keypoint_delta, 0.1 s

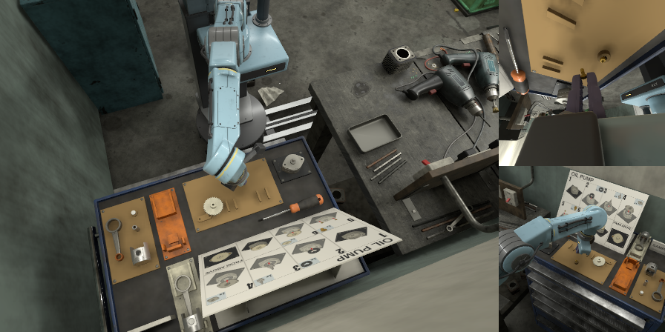R 0 815 316, 22 97 14, -83 11 55, 8. Base. Camera 874, 2 91 41, 100 -3 0

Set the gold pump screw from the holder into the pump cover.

R505503501557467531575468530 B500500500
